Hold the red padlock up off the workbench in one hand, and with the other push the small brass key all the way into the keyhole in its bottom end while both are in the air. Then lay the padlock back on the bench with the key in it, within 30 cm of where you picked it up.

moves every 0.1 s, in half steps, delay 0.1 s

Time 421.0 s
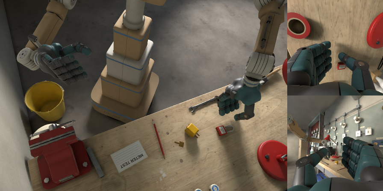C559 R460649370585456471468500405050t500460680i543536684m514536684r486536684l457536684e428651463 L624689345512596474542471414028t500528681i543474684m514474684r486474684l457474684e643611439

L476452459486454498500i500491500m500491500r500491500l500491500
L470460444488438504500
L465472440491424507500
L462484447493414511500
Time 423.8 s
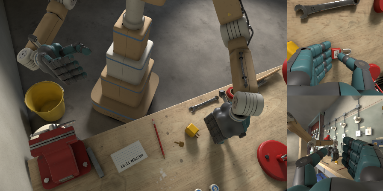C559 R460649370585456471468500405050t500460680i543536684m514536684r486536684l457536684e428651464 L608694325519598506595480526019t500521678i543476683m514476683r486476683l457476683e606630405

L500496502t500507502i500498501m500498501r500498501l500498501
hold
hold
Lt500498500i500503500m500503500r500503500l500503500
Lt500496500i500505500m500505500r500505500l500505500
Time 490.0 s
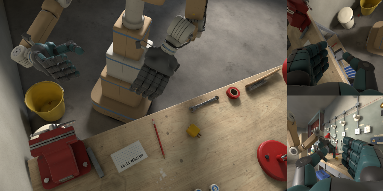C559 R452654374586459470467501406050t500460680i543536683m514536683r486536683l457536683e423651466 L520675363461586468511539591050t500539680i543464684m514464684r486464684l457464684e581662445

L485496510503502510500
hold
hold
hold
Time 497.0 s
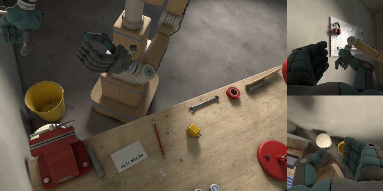C559 R385683413464588470437500578056t500458681i543540684m514540684r486540684l457540684e424661504 L464651390411456514515501599050t500539680i543464684m514464684r486464684l457464684e554665456

R502524500e497528492 L502524502e499528494
R502530502e499534494 L502532502e499534494
R502536502e499538494 L502536502e499538494
R502542502e501542496 L502542502e499540492
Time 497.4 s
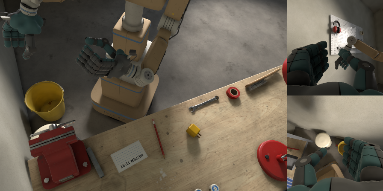C559 R385690413464588470437500578056t500458681i543540684m514540684r486540684l457540684e424668504 L464658390411456514515501599050t500539680i543464684m514464684r486464684l457464684e554671456

R504548501e506544497 L502548502e501542492
R504544501e503542495 L504544501e501542492
R502538502e499540494 L504540501e501540494
R502536502e497540494 L502538502e499540494
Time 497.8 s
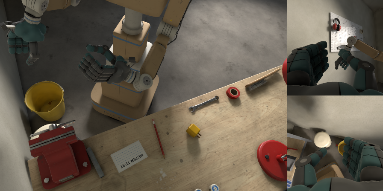C559 R385700413464588470437500578056t500458681i543540684m514540684r486540684l457540684e425677504 L464669390411456514515501599050t500539680i543464684m514464684r486464684l457464684e554680455

R502536502e497540494 L502536500e499540494
R502536502e497540494 L502536500e499540494
R502536502e497540494 L502538502e499540494
R502538500e497540494 L502540502e499540496
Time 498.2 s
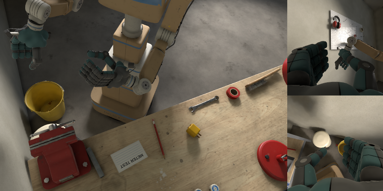C559 R385709413464588470437500578056t500458681i543540684m514540684r486540684l457540684e425686504 L464678389411456514515501599050t500539680i543464684m514464684r486464684l457464684e554689455

R502536500e497540492 L502536502e499540496
R502538502e497540494 L504538501e499540496
R502536502e497540494 L502538502e499540496
R502536502e497540494 L502536502e499542496
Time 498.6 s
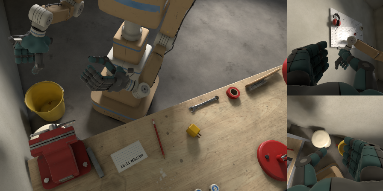C559 R385719413464588470437500578056t500458681i543540684m514540684r486540684l457540684e425695504 L464687390411456514515501599050t500539680i543464684m514464684r486464684l457464684e554698455

R502538502e497540494 L502536502e499542494
R502538502e497540494 L502538502e499542494
R502536502e497540494 L502538502e499542496
R502538502e497542494 L502540500e499542494
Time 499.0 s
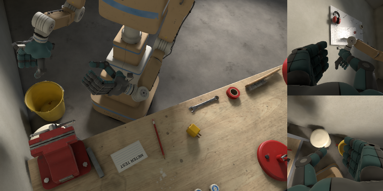C559 R385728413464588470437500578056t500458681i543540684m514540684r486540684l457540684e425704505 L464696390411456514515501599050t500539680i543464684m514464684r486464684l457464684e554707455

R502538502e497542494 L502538500e499542494
R502540500e497542494 L504540501e501542496
R502540500e497542494 L504540501e499542496
R502538502502500500500e495542495 L502538502e499542496
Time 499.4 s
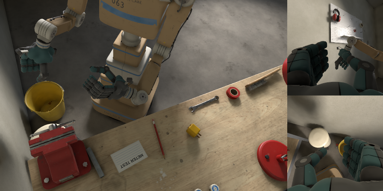C559 R385737413464588470437500578056t500458681i543540684m514540684r486540684l457540684e424713505 L464706390411456514515501599050t500539680i543464684m514464684r486464684l457464684e554717455

R502538502e495540495 L502538502e499542496
R502536502e495540497 L502538502e499542496
R502540502e498542498 L502540502e499542496
R502538502e495540497 L502538500e499542496
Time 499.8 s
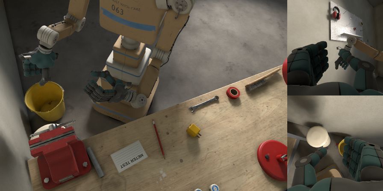C559 R385746413464588471437500578056t500458681i543540684m514540684r486540684l457540684e423722504 L464715390411456514515501599050t500539680i543464684m514464684r486464684l457464684e554726455

R502538502e496540499 L502538500502500500500e499542496
R502534502e494540497 L502534502e499540496
R502536502e495540497 L502536502500500500500e499540496
R502536500e495540497 L502536502e499540496
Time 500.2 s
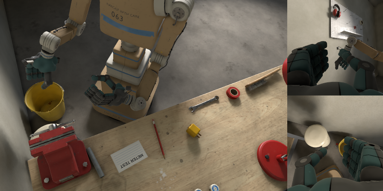C559 R385755413464589471437500578056t500458681i543540684m514540684r486540684l457540684e423731505 L464723390411456514515500599050t500539680i543464684m514464684r486464684l457464684e554735455

R502536500e494540497 L502536502e499540496
R502536502e496540499 L502538502e499542494
R502538502e496540499 L502540502e499542494
R500538500e494540499 L502538502e499542494
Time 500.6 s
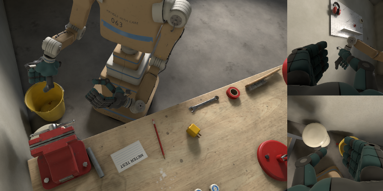C559 R385764413464589471437500578056t500458681i543540684m514540684r486540684l457540684e422740505 L464732390411456514515500599050t500539680i543464684m514464684r486464684l457464684e554744455

R500534500e492538497 L502534500e499540496
R502532502e494538497 L502534500e499540496
R502536502e496540499 L502538502e499540496
R502536500e494540499 L502538502e499540496
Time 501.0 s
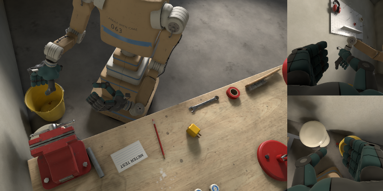C559 R385773413464589471437500578056t500458681i543540684m514540684r486540684l457540684e421749505 L464741390411456514515500599050t500539680i543464684m514464684r486464684l457464684e554753455

R502532500e490538497 L502532502e499542496
R502524500e485536494 L502524500e499542496
R502518500e485530494 L502518500e499534496
R500512500e492520497 L502512502e499522496
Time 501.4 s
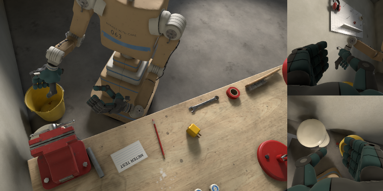C559 R385780413464588471437500578056t500458681i543540684m514540684r486540684l457540684e419757505 L464748389411456514515500599050t500539680i543464684m514464684r486464684l457464684e554762456

Re496508499 L502504502e499510496
R502500502498500500500
hold
hold
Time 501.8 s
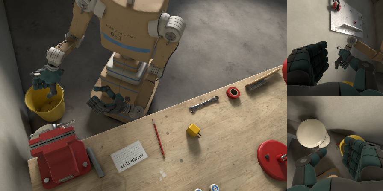C559 R385781413464588470437500578056t500458681i543540684m514540684r486540684l457540684e417760505 L464749390411456514515500599050t500539680i543464684m514464684r486464684l457464684e554765456

hold
R500500500 L502502502
R500510502e499512494 L502512502e499512494
R502526502502500500500e497528494 L502526502e499530494
R502542502e497540496 L502542500e499540494
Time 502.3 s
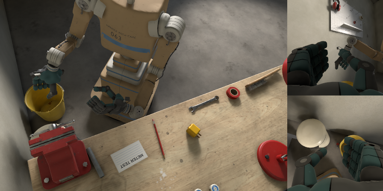C559 R385782413464588470437500578056t500458681i543540684m514540684r486540684l457540684e418760505 L464751390411456514515500599050t500539680i543464684m514464684r486464684l457464684e554766456

R502550502e502542502 L500550500e499542494
R502546502e500542502 L502548502e499542494
R502540502e496540499 L502540502e499542496
R500536500e492538497 L502536502e499542496
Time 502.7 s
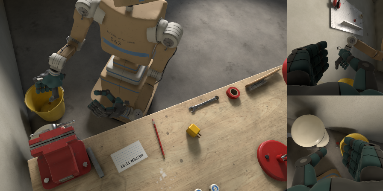C559 R385793413464589471437500578056t500458681i543540684m514540684r486540684l457540684e418769506 L464762390411456514515500599050t500539680i543464684m514464684r486464684l457464684e554775455

R500534500e490538497 L502534502e499540496
R502532500e490536497 L502532500e499540496
R502530502e487536496 L502530500e499540496
R500520500e477534495 L502522500e500540498
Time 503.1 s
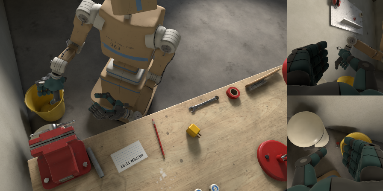C559 R385802413464589471437500578056t500458681i543540684m514540684r486540684l457540684e416778506 L464770390411456514515500599050t500539680i543464684m514464684r486464684l457464684e554784455

R500504498e481518495 Le497524496
Re491504493 L500496502
hold
R502500502500500500500 L502500502
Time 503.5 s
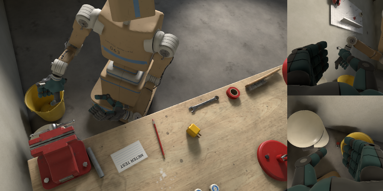C559 R385804412464588470437500578056t500458681i543540684m514540684r486540684l457540684e412781506 L464773390411456514515500599050t500539680i543464684m514464684r486464684l457464684e554789456

hold
hold
L510500501498498500500
L524502499
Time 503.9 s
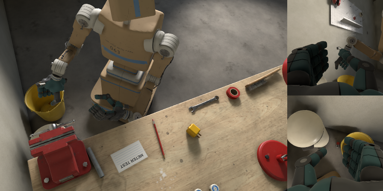C559 R385804413464588470437500578056t500458681i543540684m514540684r486540684l457540684e412781506 L464773390411456514515500599050t500539680i543464684m514464684r486464684l457464684e554789456

L542506496500494500500
L555510492500492502500
L564512493500492502500
L566512493500490500500
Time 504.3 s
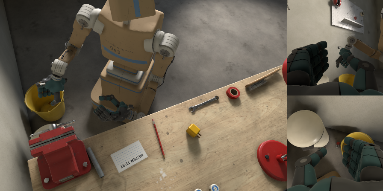C559 R385804413464588470437500578056t500458681i543540684m514540684r486540684l457540684e412781506 L472774388411456511511501599050t500539680i543464684m514464684r486464684l457464684e562789457

L566510493500490500500
L562510493500490502500
L550508495500492502500
L534504497
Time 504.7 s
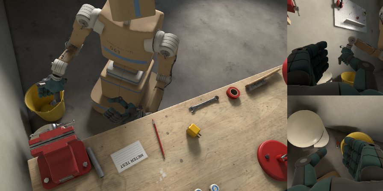C559 R385804413464588470437500578056t500458681i543540684m514540684r486540684l457540684e412781506 L486777387410457504504501600050t500539680i543464684m514464684r486464684l457464684e574787459

L518500498500498502500
hold
hold
hold
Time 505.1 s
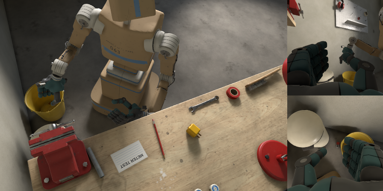C559 R385804413464588470437500578056t500458681i543540684m514540684r486540684l457540684e412781506 L491778386410456502502501600050t500539680i543464684m514464684r486464684l457464684e578787459

hold
hold
L502498500
hold
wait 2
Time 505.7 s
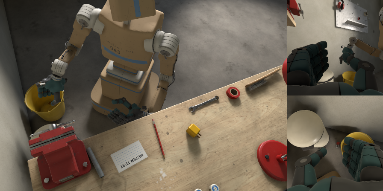C559 R385804413464588470437500578056t500458681i543540684m514540684r486540684l457540684e412781506 L491778386410456502502501600050t500539680i543464684m514464684r486464684l457464684e578787459

R500502502 L502502502
R500512502e500514498 L502514502502500500500e500514498
R502526502e496528499 L502528502e502528498
R502538502e494538499 L500540500e501538496
R502546502500500500500e498540500 L500546500e499540494
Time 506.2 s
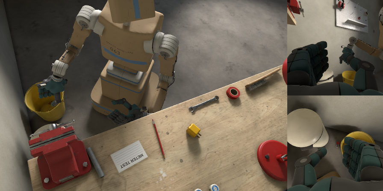C559 R385808413464589471437500578056t500458681i543540684m514540684r486540684l457540684e412784506 L491782386410456502502500600050t500539680i543464684m514464684r486464684l457464684e579789459

R500548502e498540500 L502548502500500500500e499540494
R500542502e494538499 L502542502e501538496
R500536502e490536497 L500536502e501538496
R500538502e490536497 L500536500e501538496
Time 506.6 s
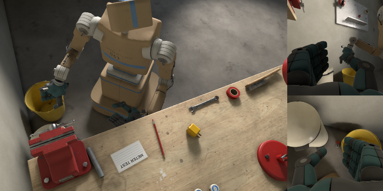C559 R385819413464589471437500578056t500458681i543540684m514540684r486540684l457540684e412793507 L491793386410457502502499600050t500539680i543464684m514464684r486464684l457464684e579798459

R502536500e490536497 L502536500e501538496
R502536500e487536496 L502536502e503538495
R500538502e488536498 L502538502e501538496
R500538502e488536498 L500540500e501540494
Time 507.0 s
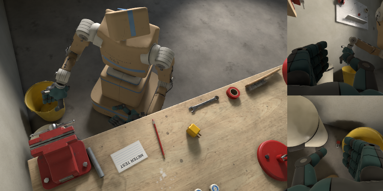C559 R385828413464589471437500578056t500458681i543540684m514540684r486540684l457540684e409801508 L491802386410457502502500600050t500539680i543464684m514464684r486464684l457464684e580806458

R500534500e483534496 L500536500e501540494
R500534500e481534497 L502534500e503538495
R500530500e479532497 L502532500e503538495
R500520498e471528494 L500522500e505536495
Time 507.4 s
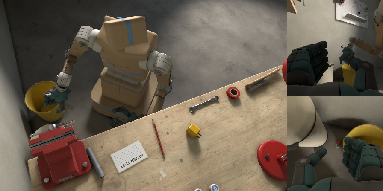C559 R385837413464589471437500578056t500458681i543540684m514540684r486540684l457540684e406808509 L491811386410457502502500600050t500539680i543464684m514464684r486464684l457464684e580815458

R500508498e477516493 L500508500498500502500e503524495
Re491506495 Le499510496
R500494500
R500498500500500500500
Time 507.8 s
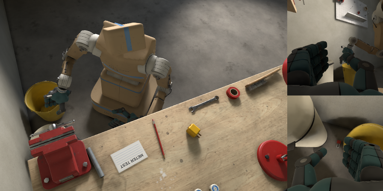C559 R385840413464588471437500578056t500458681i543540684m514540684r486540684l457540684e401811508 L491814386410456502502501600050t500539680i543464684m514464684r486464684l457464684e581820457

hold
hold
R502508498500500502500t500501500i500499500m500499500r500499500l500499500
R501518492505500503500
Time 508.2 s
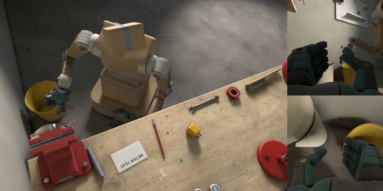C559 R385840413464588470437500578056t500458681i543540684m514540684r486540684l457540684e401811508 L491814386410456502502500600050t500539680i543464684m514464684r486464684l457464684e581819457

R502536484507500505500
R505552475509498507500i500499500m500499500r500499500l500499500
R506566473513498508500
R508574471513500508500
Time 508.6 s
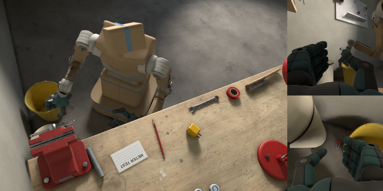C559 R385848409461589475437494577055t500458681i543539684m514539684r486539684l457539684e415819502 L491814386410456502502500600050t500539680i543464684m514464684r486464684l457464684e581819457

R511576474509500507500
R514572482507500505500
R515570492
R514570496
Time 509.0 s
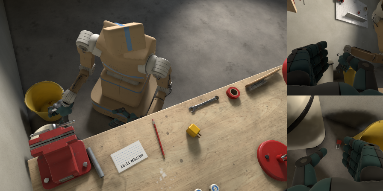C559 R387865404457589482437485576054t500458681i543539684m514539684r486539684l457539684e434825493 L491814386410456502502500600050t500539680i543464684m514464684r486464684l457464684e581819457

R512570500
R506568501
R498568502
R490568503
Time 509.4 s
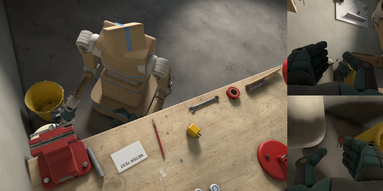C559 R390881403457589483437484576054t500458681i543539684m514539684r486539684l457539684e441825493 L491814386410456502502500600050t500539680i543464684m514464684r486464684l457464684e581819457

R482566504
R477562505
R478554505
R482546504
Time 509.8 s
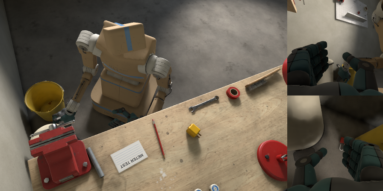C559 R386896404457588482437484576054t500458681i543539684m514539684r486539684l457539684e438825493 L491814386410456502502500600050t500539680i543464684m514464684r486464684l457464684e581819457

R488532502
R494520503
R498508502
hold
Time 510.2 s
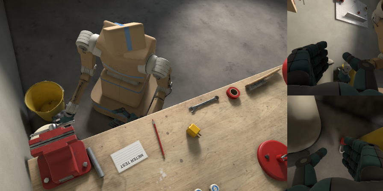C559 R384904404457589482437484576054t500458681i543539684m514539684r486539684l457539684e435825492 L491814386410456502502500600050t500539680i543464684m514464684r486464684l457464684e581819457

hold
hold
hold
R498496500
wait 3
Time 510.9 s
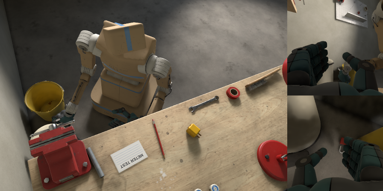C559 R383905404457588482437484576054t500458681i543539684m514539684r486539684l457539684e435825492 L491814386410456502502500600050t500539680i543464684m514464684r486464684l457464684e581819457

R498498500500502502500t500506500i500494500m500494500r500494500l500494500
R496500499499502504500t500512500i500489500m500489500r500489500l500489500
R492502499497504506500t500512500i500488500m500488500r500488500l500488500
R490502501497506508500t500513500i500488500m500488500r500488500l500488500
R490502501495506511500t500504499i500499500m500499500r500499500l500499500
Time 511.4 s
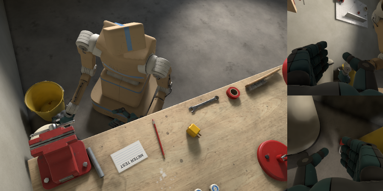C559 R382905404454587482438483577038t500466681i543530684m514530684r486530684l457530684e435825492 L491814386410456502502500600050t500539680i543464684m514464684r486464684l457464684e581819457

R488504502495506511500t500512497i500495499m500495499r500495499l500495499
R488506502497506510500t500504500i500496500m500496500r500496500l500496500
R488504500495506511500t500508498i500496499m500496499r500496499l500496499
R488504500495504509500t500515495i500493498m500493498r500493498l500493498
